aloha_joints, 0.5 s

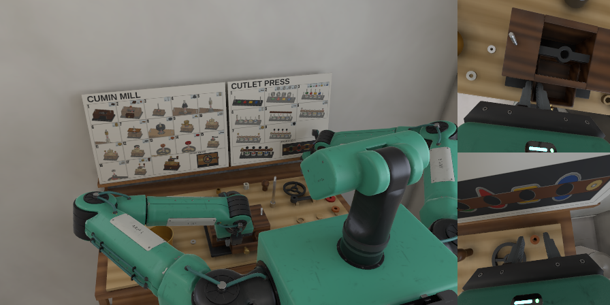R joints 102 40 -123 83 -97 48 48, 760 -306 68, 43 0 -90, 0 -100 0, 40. L joints 90 38 -105 130 -120 80 94, 475 116 63, 33 -1 -94, -4 -100 0, 11. Torso joints 644. Camera -290 343 932, 80 -23 -55, -27 -96 0
[1.567, 0.662, -1.831, 2.261, -2.092, 1.388, 1.644, 0.10, 1.780, 0.704, -2.139, 1.442, -1.696, 0.837, 0.837, 0.37, 0.644]

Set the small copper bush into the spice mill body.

[1.587, 0.667, -1.811, 2.284, -2.062, 1.409, 1.650, 0.18, 1.780, 0.705, -2.139, 1.443, -1.696, 0.837, 0.837, 0.37, 0.644]
